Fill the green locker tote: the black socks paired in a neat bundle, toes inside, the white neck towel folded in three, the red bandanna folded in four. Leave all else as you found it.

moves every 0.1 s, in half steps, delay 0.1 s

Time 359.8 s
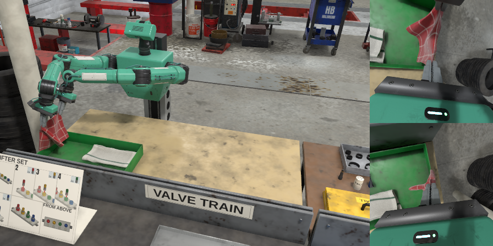C531 R323720601471595492408474528002e325672698 L332722633466589469408474529003e445673658

R492568502501500506500 L491568505501500509500
R526558496501500506500 L524558497501502506500
R556546488 L556546488503502505500
R573540482500500504500 L573540482505502504500e566516459
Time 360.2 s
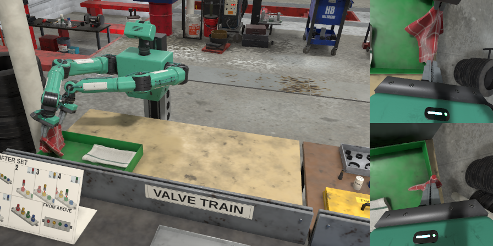C531 R324734600466594493409470528002e324679696 L333736633461587470409470529003e446681655

R575538481500502504500 L576540483507502500500e566518463
R570546484500500504500 L570546484512502500500e560528467
R564554486 L564556486513502499500
R561562485500500500500 L561562485514502496500
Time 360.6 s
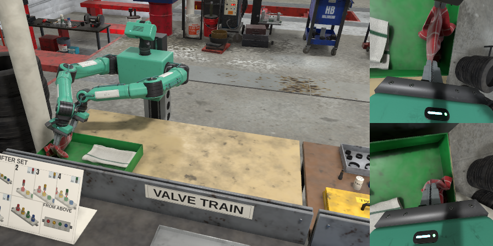C531 R339744596464593493410467528002e333683690 L349746629459588476410466528003e461685647

R561562485 L559562486513502495500
R556560488499500498500 L556560488512502493500
R549558489498500497500 L549556489511502491500e524534490
R537548492497500495500 L539550491509502492500e518526494
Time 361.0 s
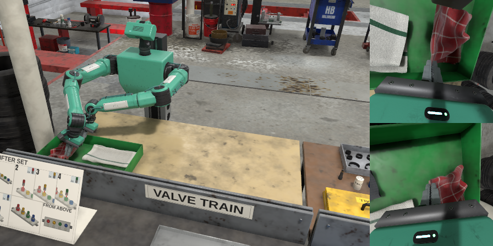C531 R352758592465593493410468528002e342692684 L361760625463592486409468527003e472694642

R530540496 L531540493506500494500e509526495
R518522499498500497500 L518522499502500496500
hold
L501498502
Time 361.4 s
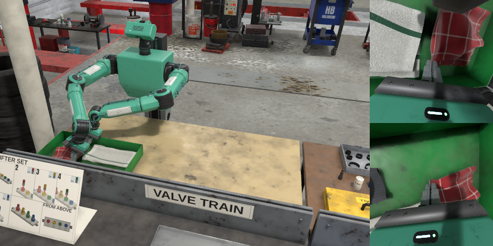C531 R357766590467594492409471529002e346697682 L366768624466594490408470526003e475698641

R499498503
hold
hold
Le492490502
Le487468505
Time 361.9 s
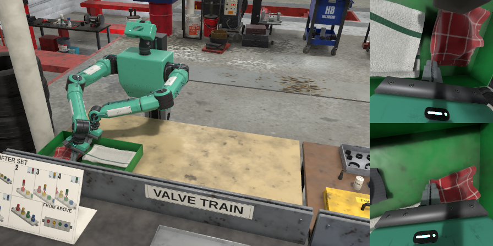C531 R357766590467594492409471529002e346697682 L366768624467594490408470526003e475698641

L499498503e483460507
Le480456509
R498492504 L499494503e479454512
R485474506 L487472505497500499500e478462513
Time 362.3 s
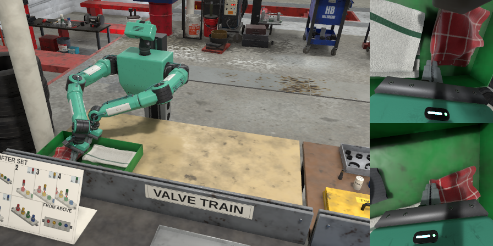C531 R357766591467594492409471529002e346697682 L366768624467594489408470526003e473689642

R474452511502500499500 L473448509494500501500e475472513
R464434514 L463432512492498502500e472468516
R458430515503500501500 L460428514492498502500e467466519
R455428515502500499500 L455426515491498501500
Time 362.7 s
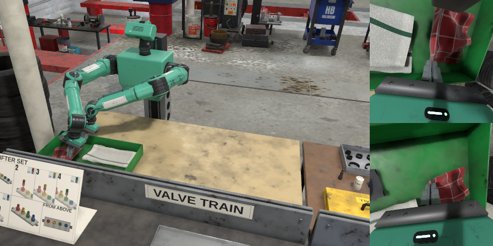C531 R352757592468594493409471528002e341692685 L361758625466593486408470527003e468679646

R455432515 L454428513491498501500
R451434515501500497500 L452432517491500501500
R449432516501500497500 L449434516491500501500
R447434517501500497500e481470516 L447434517493498500500e446480534
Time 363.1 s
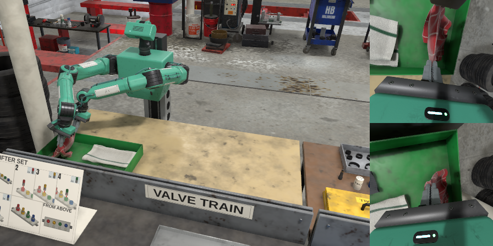C531 R341742595469595493408472528002e334684689 L350743628466592479408472528003e459672651

R449436516500500496500 L449436516492498498500e443480538
R454440516 L454442516492498498500e446482539
R461452513501500497500 L463454512e453476539
R482474508 L481474507497500499500
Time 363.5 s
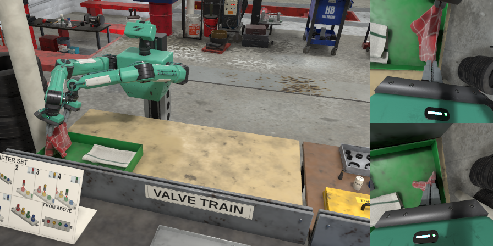C531 R329728598472596493407475528002e328677694 L339729631468591474407475528003e448666659

L498490501498500501500
R504498500 L504498500
hold
hold
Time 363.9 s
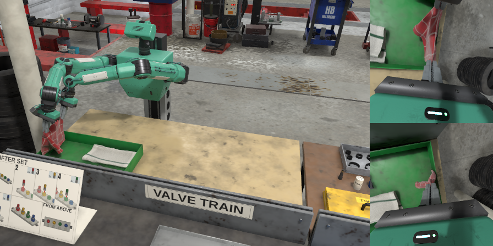C531 R327725599473596494407475528002e328676695 L336726632468591473407475528003e445663662

hold
L505498504
R505498504
hold
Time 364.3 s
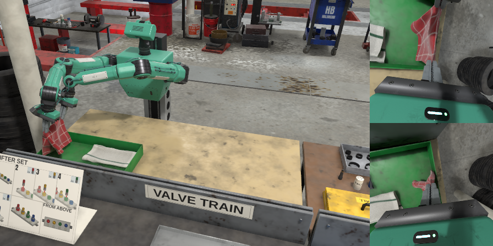C531 R327725599473596494407475528002e328676695 L336726632468591473407475528003e445663662

R502496503
hold
hold
hold
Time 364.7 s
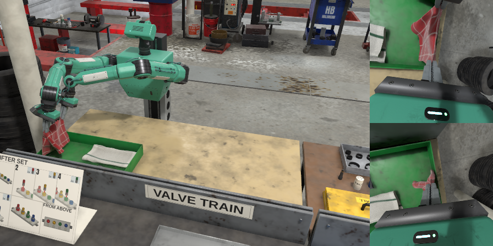C531 R327725599473596494407475528002e327676695 L336726632468591473407475528003e445663662

hold
hold
hold
hold
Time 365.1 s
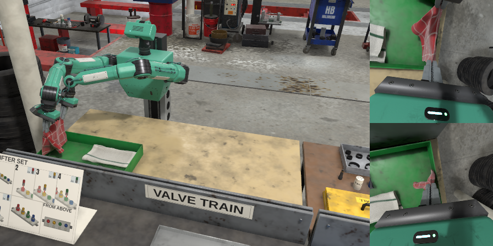C531 R327725599473596494407475528002e327676695 L336726632468591473407475528003e445663662

hold
hold
hold
hold
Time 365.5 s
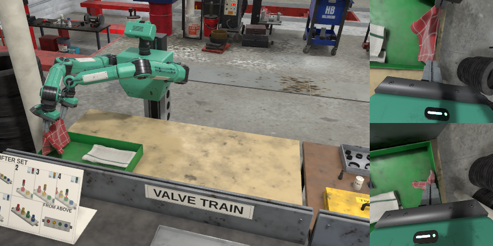C531 R327725599473596494407475528002e327676695 L336726632468591473407475528003e445663662

hold
hold
hold
hold
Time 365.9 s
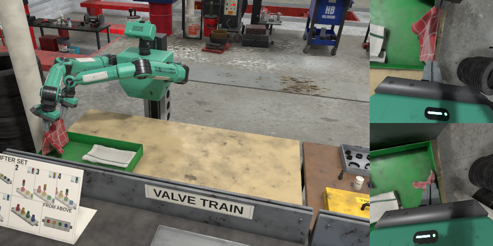C531 R327725599473596494407475528002e327676695 L336726632468591473407475528003e445663662

hold
hold
hold
hold
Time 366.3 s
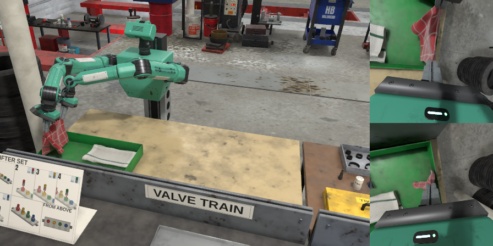C531 R327725599473596494407475528002e327676695 L336726632468591473407475528003e445663662

hold
hold
hold
hold
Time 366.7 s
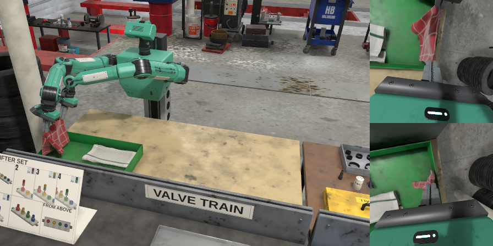C531 R327725599473596494407475528002e327676695 L336726632468591473407475528003e445663662

hold
hold
hold
hold
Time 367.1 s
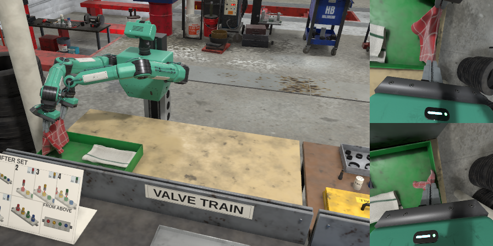C531 R327725599473596494407475528002e327676695 L336726632468591473407475528003e445663662

hold
R502494496492518495500 L518492483494516494500
R501488490485536490500 L534486464488534488500
R500486488483544487500 L543484451486544485500
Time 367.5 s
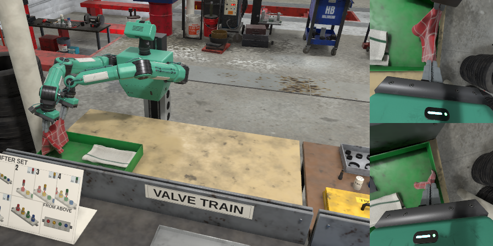C531 R327724598475596493410479537002e327676695 L338725630469591473409480537003e446663662

R502486487484548484500 L547486449485548483500e527510479
R497486488483550482500 L546486448485548483500
R498488489483552482500 L542486445484548484500
R497492490482552485500 L536492444484548484500
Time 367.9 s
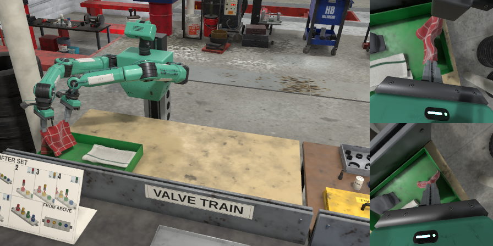C531 R326722595484598488428497570002e327676695 L348722618471592474427496568003e453665657

R498496489482550485500 L531494442482548485500
R497500490482550485500 L525498441480550486500e505524488
R494502494482550485500 L518502440480550486500e496526493
R494506497480552486500 L511506440480548486500e486532496
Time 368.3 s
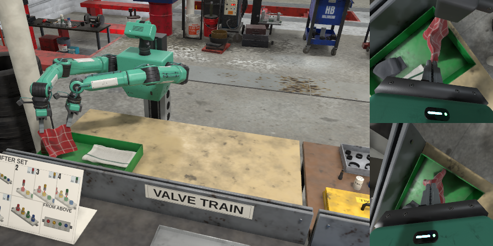C531 R325722592489597480461515591002e325677696 L354722604471592473458513590002e457669653

R494510497478550487500 L504510440478548487500e477538497
R492512495478548487500 L501512439477548488500e472538500
R494512497477548485500 L503514438477546488500
R495512499479546484500 L502512441478542487500
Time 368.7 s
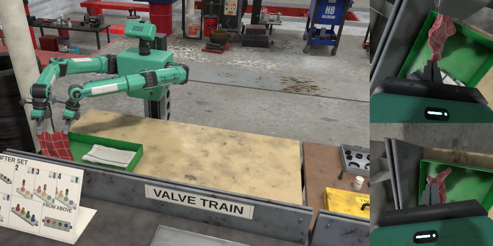C531 R323724591490594468500532595002e318678701 L354725590470590469495531595002e454675652

R495510499482540485500 L500510449481538488500
R497504499489524493500 L502506471487524494500
hold
hold
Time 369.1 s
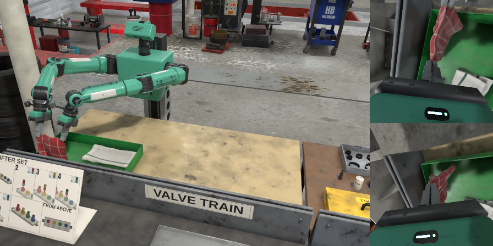C531 R321727590489591460525541588002e313679705 L354727581469589466518540590002e448682654

hold
hold
L502498503
R503498501
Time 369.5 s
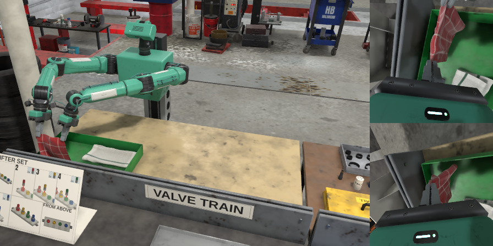C531 R321726590489591460524541588002e313679705 L354727581469589466518541590002e448682653

R504498500
hold
hold
hold
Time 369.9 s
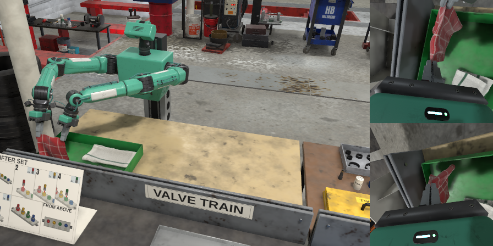C531 R322727590489591460524541588002e313679704 L354727581469589466518540590002e448682653

hold
hold
hold
hold
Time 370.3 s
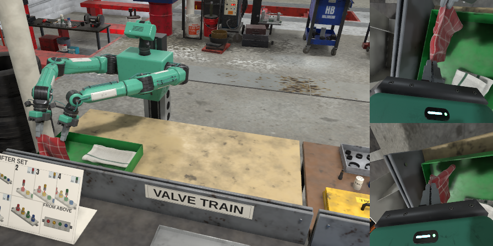C531 R322727590489591460524541588002e313679704 L354727581469589466518540590002e448682653

hold
hold
hold
hold
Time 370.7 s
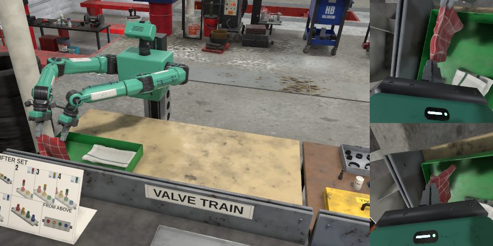C531 R322727590489591460524541588002e313679704 L354727581469589466518540590002e448682653

hold
hold
hold
hold
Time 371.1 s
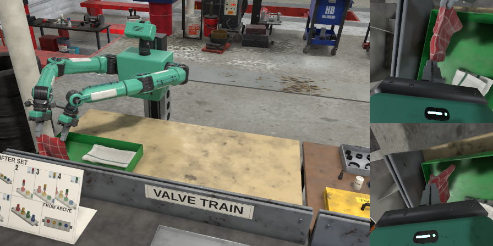C531 R322727590489591460524541588002e313679704 L354727581469589466518540590002e448682653

hold
hold
hold
hold
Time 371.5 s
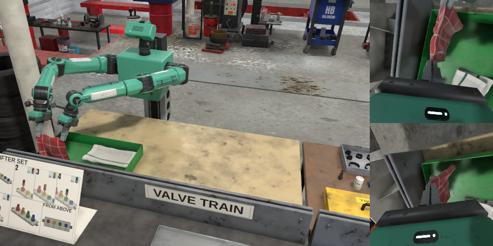C531 R322727590489591460524541588002e313679704 L354727581469589466518540590002e448682653

hold
R495502480486500504500 L498502480487500510500
R488510460472500507500 L493510460475500517500
R493522472476500507500 L496522470479500515500
R500526496486500504500 L501528497489500509500
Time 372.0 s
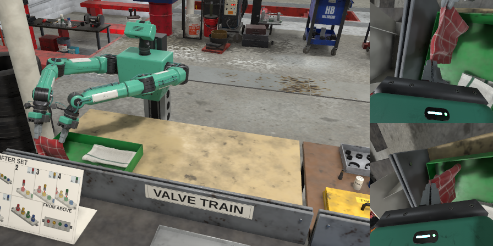C531 R320728585487586451523550583002e312681705 L353728576464583458515550586002e451683652

R508522525497500502500 L512522528498500501500e522496490
R516514551506500499500 L517514553505500497500e525482492
R521508567511500496500 L522508566510500494500e526480494
R523512570514500496500e479488527 L523512570512502493500e520484495
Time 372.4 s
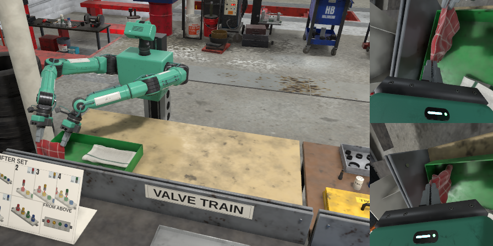C531 R321733589486584448523554581002e307681709 L354734581462581455513553584002e458681649

R523520570514500496500 L521520571512502493500
R524528572514500496500 L524528572514500492500
R520536569514500496500 L522536568514500492500
R519542568514500496500 L521544567512502493500e513506495
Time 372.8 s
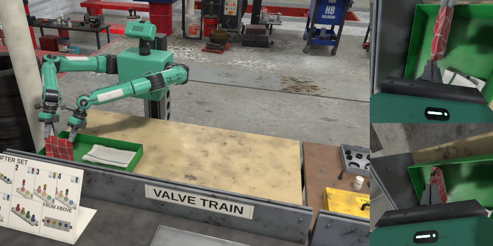C531 R325738605488589456524545586002e301679717 L358739596466586463516544588002e464676648

R519548561513500495500 L519550561511502496500e510510494
R519554556511500496500 L519554556511500496500e503516494
R518556550511500498500 L517554553510500494500e499522494
R515554545511500498500 L516552546510502494500e499524494
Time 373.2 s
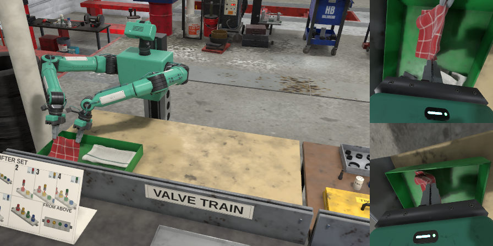C531 R329749618491593465525536590002e297682722 L362750610469591471519535592002e467677646

R513548541510500497500 L514548540510502497500e499524494
R512544537508500498500 L514546536508500498500e501524495
R511542535506500499500 L510542533506500499500e500524496
R511536531506500499500 L508536530506502499500e498520497
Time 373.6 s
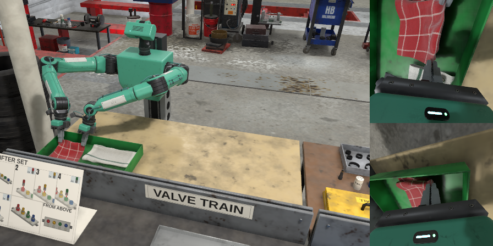C531 R331761627492596472526529592002e295686724 L365761619472593478520528594002e468681645

R508522518 L507522519
hold
R501498502
hold
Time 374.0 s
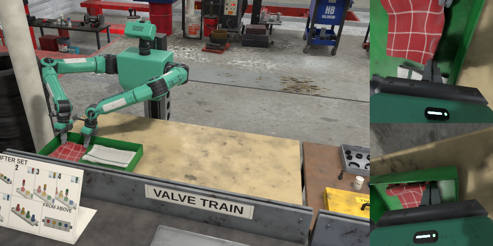C531 R333766631493596474526527593002e294688724 L365767623473594480521526594002e467683645

L503498501
hold
L504498500
L503498498
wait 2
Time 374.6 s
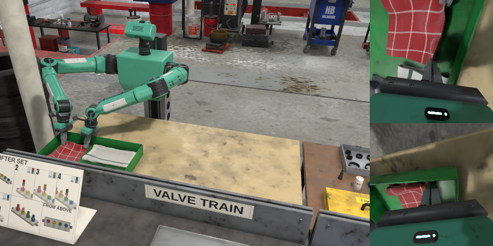C531 R332766631493596474526527593002e294688724 L366767622473594480521526594002e468683645

hold
R503496501500500500522 L504496502500500500521
R503490501500500500524 L504490502500500500523
R504474502 L504474502
R503454505 L505456504
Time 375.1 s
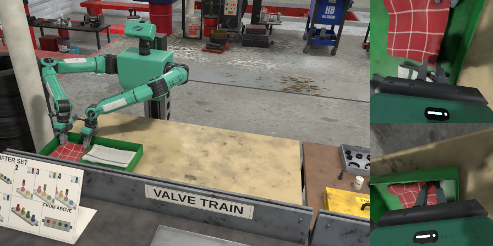C531 R332766631493596474526527593026e294687725 L366766622473594481521526594026e468683645

R503434505 L508436505
R503422505500500500504e502466508 L508422505498500501504e511462507
R504426507 L508426505e510462508
R503438505 L506438503e508476505
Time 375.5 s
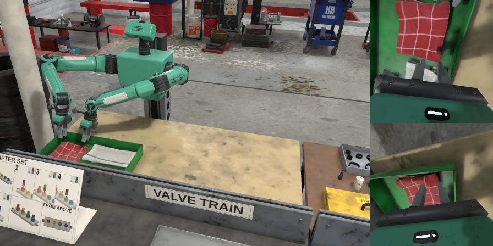C531 R333753632493596474526527593030e294682727 L367753623473594480521526594029e471676646

R504464502 L504464502e504490502
R503488501
hold
L503498501
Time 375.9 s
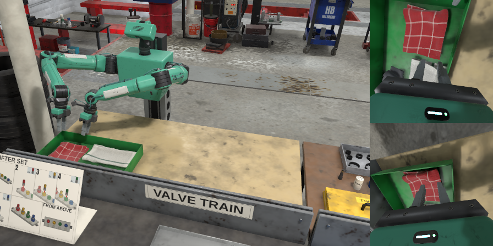C531 R333744632493596474526527593030e294678728 L367745623473594480521526594029e472672647

hold
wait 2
R504498500 L503496501
hold
hold
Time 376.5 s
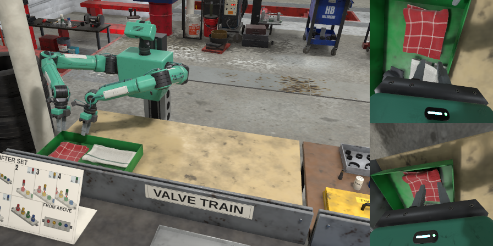C531 R333744632493596474526527593030e294678728 L367745623473594480521526594029e472672647

hold
R509488520503500501510 L528488512502500496510
R520476537506500499525 L555476523507500491525
R530464552510500497500 L579466532508500490500e555472498
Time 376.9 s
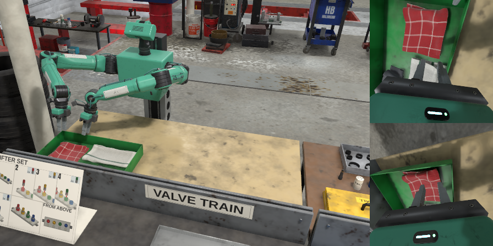C531 R334744634493597475526526593040e294678729 L369744624474595481521525594037e474671646

R535460559512500497515 L591464537509500488515e564468502
R532460562514500496500 L597462538511500487500e567470503
R531460561514500496515 L597462538512500486515e568474504
R532460562512500497500 L599462537511500484500
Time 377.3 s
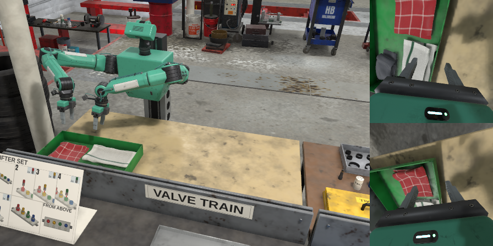C531 R340736646496599484526517595070e292674733 L388737632482597487523517596070e488663647

R534460561512500497515 L597462538510500485515
R534460561514500496500 L597460538510500485500
R533462560514500496509 L594462537510500485510e563480516
R529466553511500496500 L582466533511500487500e554482517
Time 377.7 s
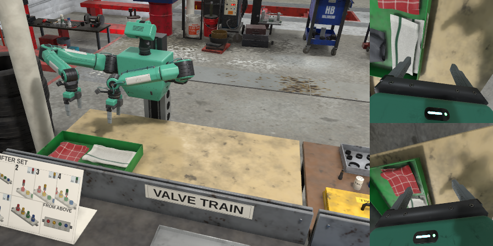C531 R347728660498600493527507596100e292670738 L409728640492600495524507597100e504658649

R522472541510500497500 L565472527508500490500e542488512
R511484523 L537484515
L512496505502500496500
hold
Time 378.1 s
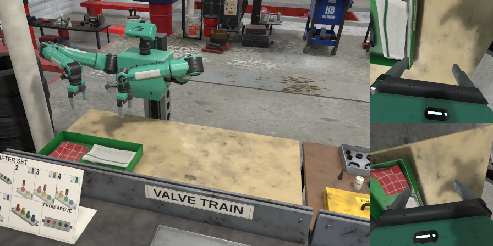C531 R351722669500600500527501596110e292667740 L422723645499600500525501597110e515655653

hold
hold
hold
hold
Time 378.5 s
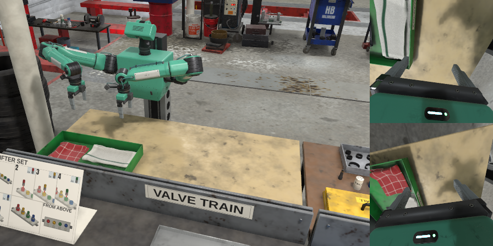C531 R351722669500600500527500596110e292667740 L422723645500600501525499597110e514655652

hold
hold
hold
hold
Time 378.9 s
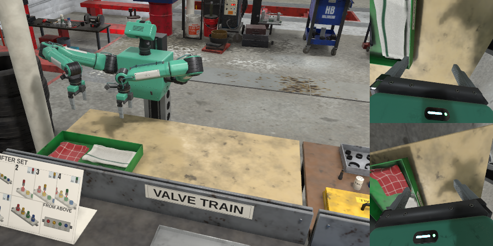C531 R351722669500600500527500596110e292667740 L422723645500600501525499597110e514655652

hold
hold
hold
hold
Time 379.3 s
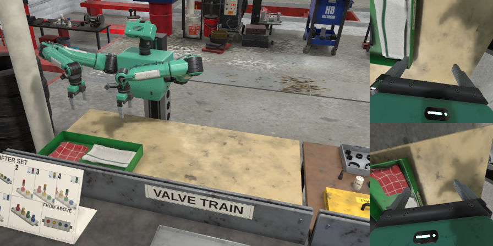C531 R351722669500600500527500596110e292667740 L422723645500600501525499597110e514655652

done
